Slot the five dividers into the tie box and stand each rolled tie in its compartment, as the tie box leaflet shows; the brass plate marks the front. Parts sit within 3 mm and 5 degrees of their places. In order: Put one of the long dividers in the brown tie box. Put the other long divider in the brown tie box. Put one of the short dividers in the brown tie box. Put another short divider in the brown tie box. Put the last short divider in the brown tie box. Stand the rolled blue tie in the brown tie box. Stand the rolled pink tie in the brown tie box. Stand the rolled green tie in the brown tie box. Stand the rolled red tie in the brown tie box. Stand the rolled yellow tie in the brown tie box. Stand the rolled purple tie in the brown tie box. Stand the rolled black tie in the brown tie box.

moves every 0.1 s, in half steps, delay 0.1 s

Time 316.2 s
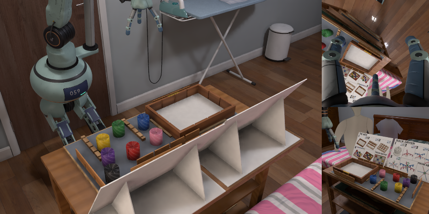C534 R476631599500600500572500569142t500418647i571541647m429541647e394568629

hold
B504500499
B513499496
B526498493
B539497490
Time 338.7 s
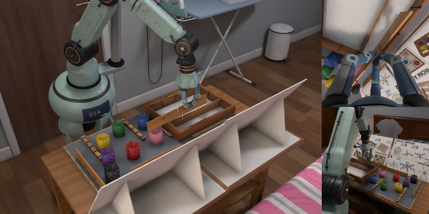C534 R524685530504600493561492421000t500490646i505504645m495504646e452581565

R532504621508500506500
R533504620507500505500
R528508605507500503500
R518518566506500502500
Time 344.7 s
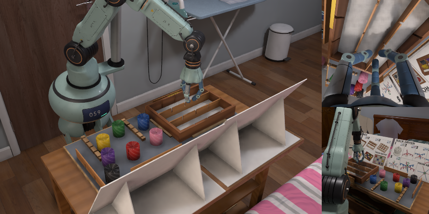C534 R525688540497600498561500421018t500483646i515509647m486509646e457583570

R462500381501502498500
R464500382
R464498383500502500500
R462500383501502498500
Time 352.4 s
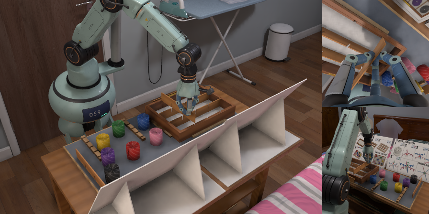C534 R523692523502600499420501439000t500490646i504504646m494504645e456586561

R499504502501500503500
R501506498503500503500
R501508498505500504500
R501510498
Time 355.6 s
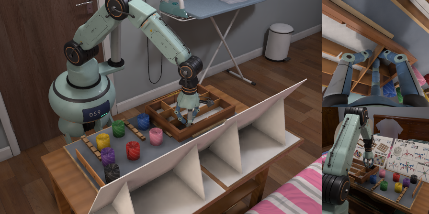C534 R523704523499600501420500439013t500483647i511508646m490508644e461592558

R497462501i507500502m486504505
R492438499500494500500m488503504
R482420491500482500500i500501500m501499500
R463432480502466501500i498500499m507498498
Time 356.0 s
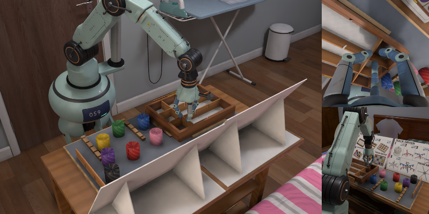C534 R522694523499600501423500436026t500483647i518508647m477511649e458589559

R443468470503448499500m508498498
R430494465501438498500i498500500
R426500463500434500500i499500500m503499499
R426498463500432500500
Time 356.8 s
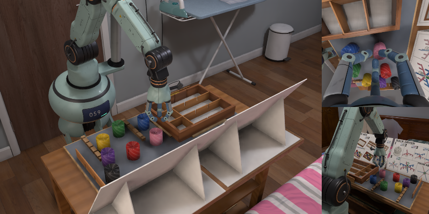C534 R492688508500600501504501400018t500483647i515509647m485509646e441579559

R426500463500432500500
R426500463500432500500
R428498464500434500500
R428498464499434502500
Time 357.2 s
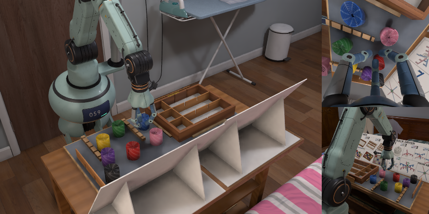C534 R476687500500600501552501415018t500483647i515509647m485509646e435576558

R425500463499432502500
R426500463500432500500
R428500464500432500500
R426500463499432502500
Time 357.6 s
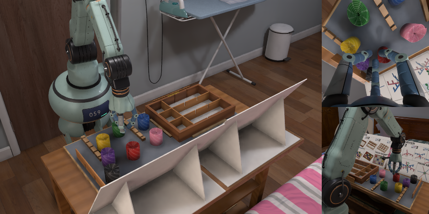C534 R460687492500600501588500452018t500483647i515509647m485509646e429575556

R426500465499434502500
R426498463500432500500
R428498464500432500500
R428500464499432502500
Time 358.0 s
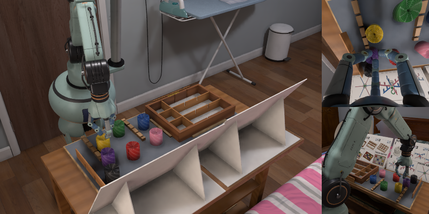C534 R441687483500600501600500508018t500483647i515509647m485509646e423576552

R428500464499434502500
R444500473500450500500
R473500487498474499500
hold
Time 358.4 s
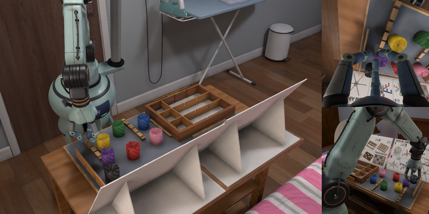C534 R430687477500600501591500542018t500483647i515509647m485509646e420577549

R502500501499500502500
R500500500
hold
R487502495500488500500
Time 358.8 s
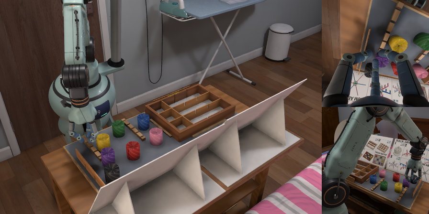C534 R430687477500600500590500543018t500483647i515509647m485509646e420577549

R464508483500466500500
R459520479500464500500
R479532489500482500500
R494528498
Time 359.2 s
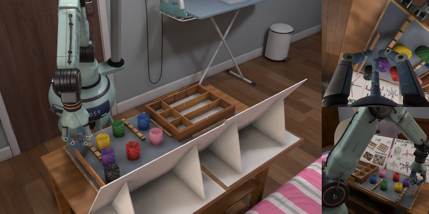C534 R423690474500600500580500560018t500483647i515509647m485509646e419579546

R500512500
hold
hold
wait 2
R503522497
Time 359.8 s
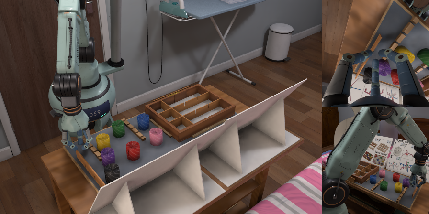C534 R423693474499600500580500560018t500483647i515509647m485509646e419580545

R504542495500498500500
R504546495
R503542497
R501534498
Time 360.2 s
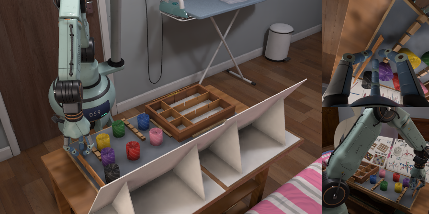C534 R424700473499600500579500561018t500483647i515509647m485509646e419583541

R500526500
hold
R500502500
R500500500t500506499i496498500m504497500
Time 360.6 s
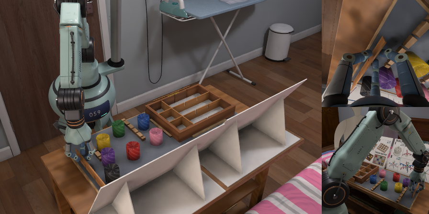C534 R424705473499600500579500561018t500483647i515509647m485509646e420585538

hold
Rt500505500i496498500m504497500
Rt500504500i495497500m504498500
Rt500499500m501500500
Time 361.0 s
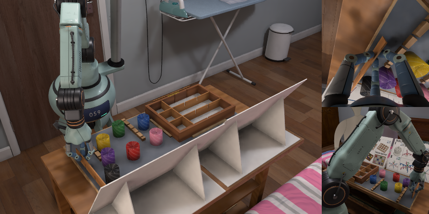C534 R424705473499600500579500561009t500488647i511507647m489506647e420585538

Ri495497500
Ri494496499
Rt500502499i498498498m502499499
Rt500513494i486491490m515491491
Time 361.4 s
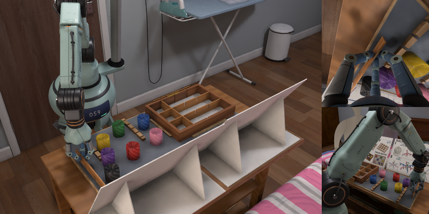C534 R424705473499600500579500561007t500487647i507505647m490506647e420585538

Rt500523487i476485479m527484480
Rt500528481i469481469m531481471
hold
hold
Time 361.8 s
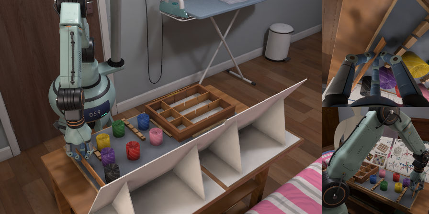C534 R424705473499600500579500561000t500490646i505504645m495504644e420585538

Ri470481471
hold
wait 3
R500476500
R500450500
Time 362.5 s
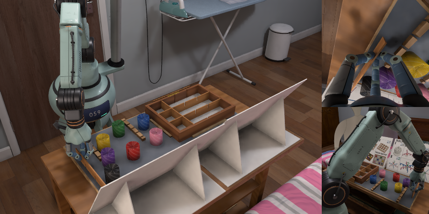C534 R424705473499600500579500561000t500490645i505504645m495504644e420585538

R500426500
R505414504
R531430530
R559456557
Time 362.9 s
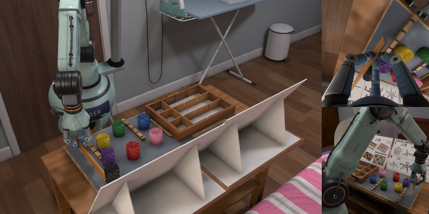C534 R425688474499600500579501561000t500490645i505504645m495504644e419579545

R576480572
R586494581
R586500585
R584502584
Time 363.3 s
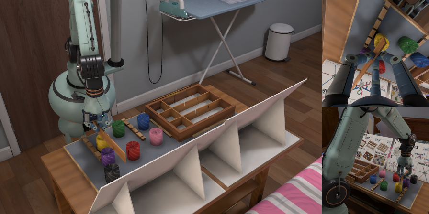C534 R443685490499600500579501561000t500490645i505504645m495504644e422573558

R586502585
R587502583
R589502584
R587500583502500501500
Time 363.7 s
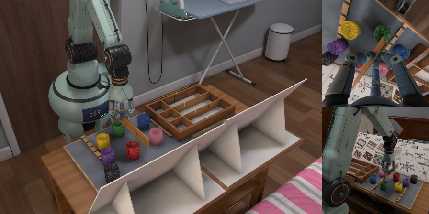C534 R464685511499600499579501561000t500490645i505504645m495504644e426569569

R588500586
R587502583
R589502584
R590502587
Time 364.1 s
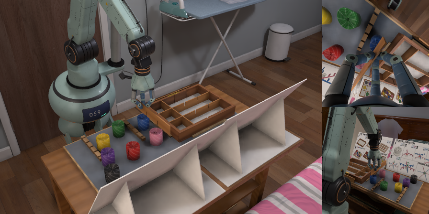C534 R480685528498600500579502561000t500490645i505504645m495504644e428569572

R588502586
R589502584
R589502584
R587504583
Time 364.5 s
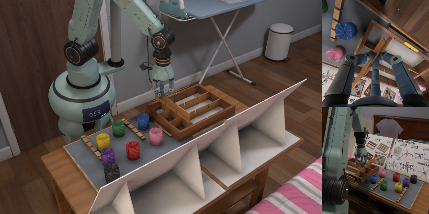C534 R500685546498600500579502561000t500490645i505504645m495504644e436571574

R584504580
R575506570500500500500
R546516545
R522526520
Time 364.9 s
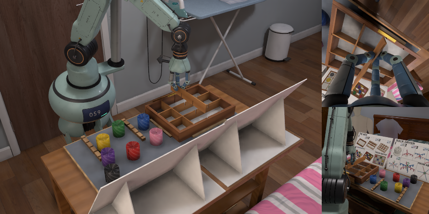C534 R516686562497600499579503561000t500490645i505504645m495504644e446574577

R507518505
hold
hold
hold
hold
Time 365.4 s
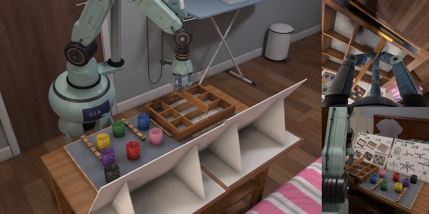C534 R518689564498600500579502561000t500490645i505504645m495504644e449576577

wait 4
R502508496503502499500
R503516493505502498500
R503516493
R501510498
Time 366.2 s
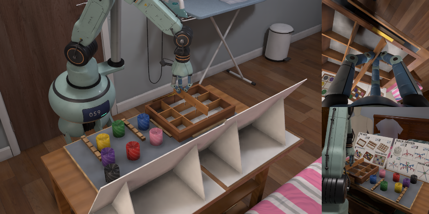C534 R518691563498600502580500560000t500490645i505504645m495504644e450577576

R500506500
R501504498
R501504498
R500506500497500497500
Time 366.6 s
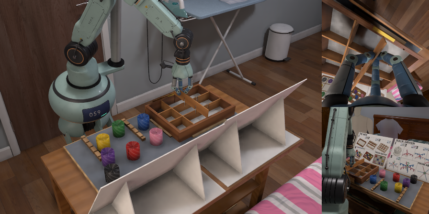C534 R518693563499600502580500560000t500490645i505504645m495504644e451578575

R499508502495500496500
R499508502
R499510502
R499510502
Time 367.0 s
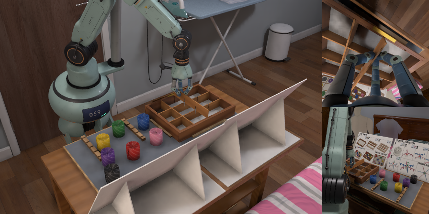C534 R518694563501600500580500560000t500490645i505504645m495504644e451578576

hold
hold
hold
hold
R500514500
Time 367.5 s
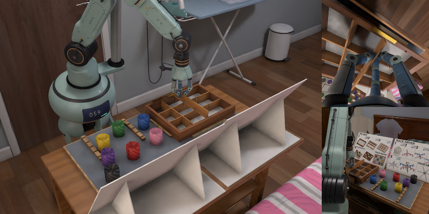C534 R518695563500600500580500560000t500490645i505504645m495504644e452578576

R500528500
R500534500
R497530501
R497524501
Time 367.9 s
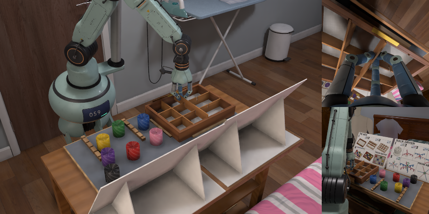C534 R518700563500600500580500560000t500490645i505504645m495504644e454580575

R499518502498500499500
hold
hold
hold
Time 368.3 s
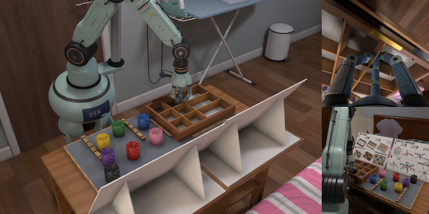C534 R518704563501600499580500560000t500490645i505504645m495504644e456581575

Rt500514492i483489487m516490488
Rt500501500i499500500m501500500
Rt500498500i502501500m498501500
Rt500496500i503502500m496502500
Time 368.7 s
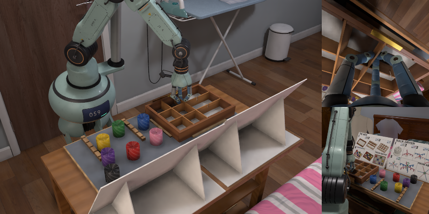C534 R518704563501600499580500560002t500489646i506505646m494505645e456581575

Rt500496499i503501499
R501502498m496501500
Rt500500499m496502501
Rt500501500m495502501
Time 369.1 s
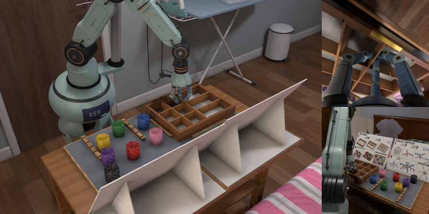C534 R518704563501600499580500560007t500486645i509507645m494506643e456581575

Rm494502502
Rm493502502
Rm492502502
hold
R503486499m491502503
R503462499
R502438501500506500500m494501503
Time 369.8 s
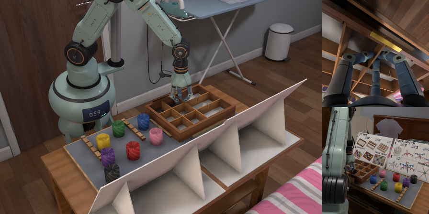C534 R518703563501600499580500560010t500486645i510507645m490507644e455580575

R501422509499516497500t500499501i503502501m500500501
R502434520495532496500t500498501i504502501
R505468530494552493500t500498501i504502501m501500500
R506492537493562491500
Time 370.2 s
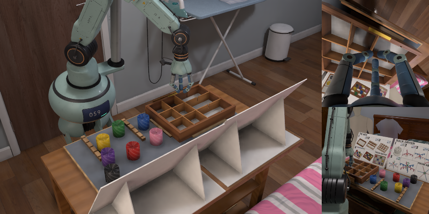C534 R518689565503600497587499549015t500485646i512508646m486508646e447575578

R506500539494564489500t500499500
R506498539495566487500t500499500i501500500
R506498539497564486500
R506498539498562484500m499500500
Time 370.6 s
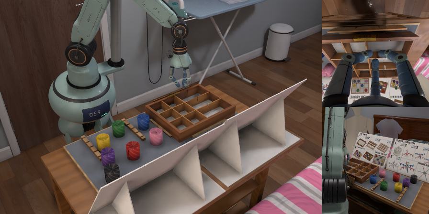C534 R520688574508599490600492503017t500483646i514509646m486508646e445573582

R506500539498564484500
R506500539499564482500
R506500539499564480500
R506500539499560480500
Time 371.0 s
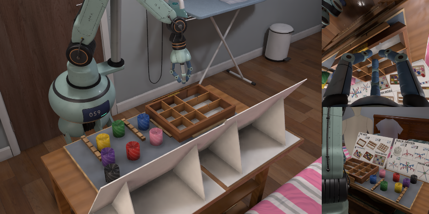C534 R521687582514597482588480457018t500483646i514509646m485508646e445572586

R504504536502558479500
R504514528502544484500
R501526513501522492500
R500526504
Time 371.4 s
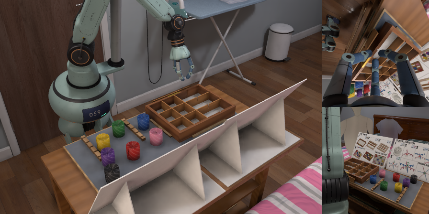C534 R522689589519595476560470426018t500483646i514509646m485508646e446572589

R500514500
hold
R498500499500502500500
R500500500
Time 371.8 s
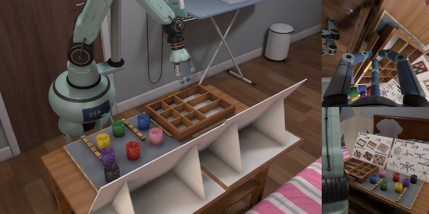C534 R523692590519595476557469424018t500483646i514509646m485508646e449573590

hold
hold
hold
R499516497
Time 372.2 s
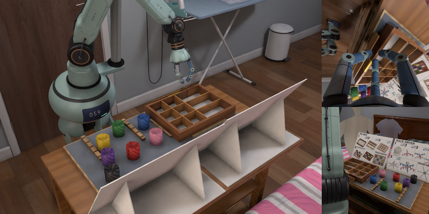C534 R523692590519595476557469424018t500483646i514509646m485508646e449574590

R497534497
R497540497
R499536497499500502500
R498530499
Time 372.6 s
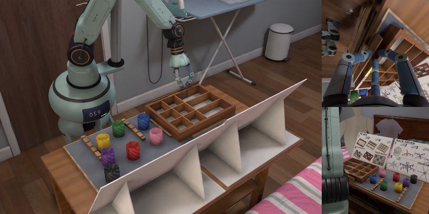C534 R522699589519595475557469424018t500483646i514509646m485508646e452575590

R500522500
R500518500
R499518502
hold
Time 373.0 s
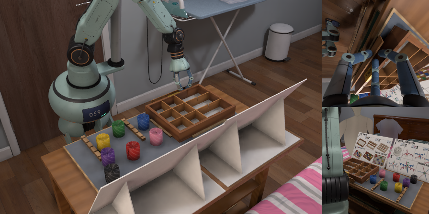C534 R522704589518595475557469424018t500483646i514509646m485508646e456578590

hold
hold
Rt500505500i496498500m504498500
hold
Rt500505500i496497500m504498500
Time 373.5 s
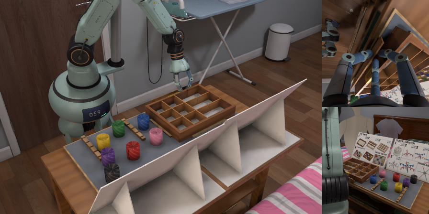C534 R522705589518595475557469424014t500485647i513508647m487507647e457578590

Rt500505500i496497500m504498500
Rt500503500i496497500m504498500
Rt500499500i495497500m502499500
Rt500499499i495496499m500500499
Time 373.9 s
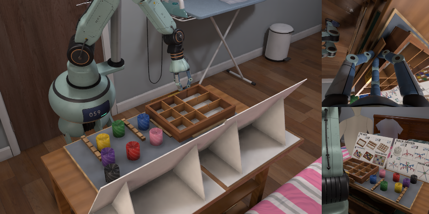C534 R522705589518595475557469424007t500489647i510506647m490506647e457578590

Rt500503499i498498499m501499499
Rt500514493i486491490m514491491
Rt500524486i475485478m526484480
Rt500530479i468480468m532481470
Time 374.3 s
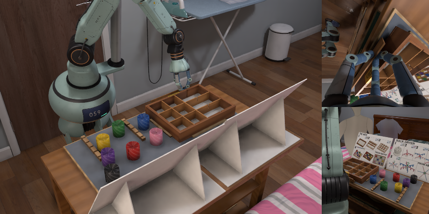C534 R522705589518595475557469424003t500489647i506505647m493505646e457578590

Rt500529480i469481470
Rt500528481m530482472
hold
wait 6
R496478505
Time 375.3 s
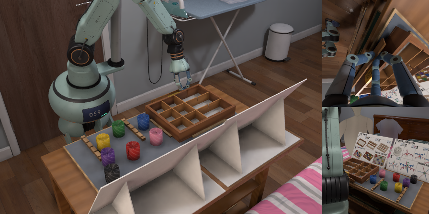C534 R522705589518595475557469424000t500491646i505505645m495505645e457578590

R492456510502500501500
R493436506515500511500
R499428497528502522500
R513432484533514524500
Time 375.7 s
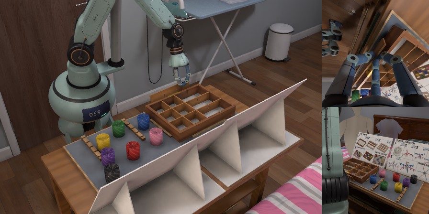C534 R521696591515597479558474422000t500491646i505505645m495505645e451575589

R526446469531530519500
R537470452520546510500
R545490438509560504500
R546500435503564499500
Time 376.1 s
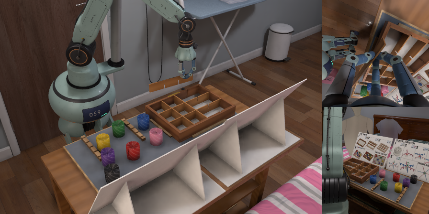C534 R525684585501600499542499409000t500491646i505505645m495505645e451575584

R546502437499564497500
R546502435498564499500
R546502435500562500500
R546502435499564497500
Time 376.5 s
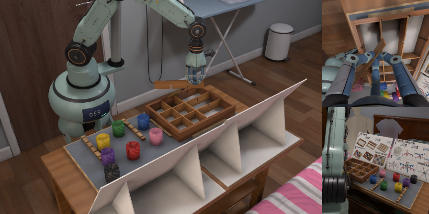C534 R535685571501600500494500400000t500491646i505505645m495505645e458581579

R546502437499564497500
R546502437501564498500
R546502437501562498500
R541502441498558499500
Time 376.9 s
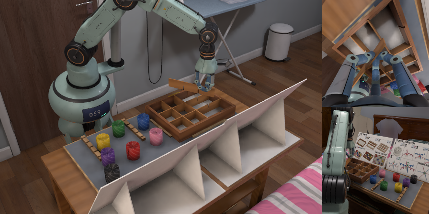C534 R545685556501600500447501415000t500491646i505505645m495505645e466589574

R535506452498548499500
R521516470499530497500
R510524487501514498500
R503516497
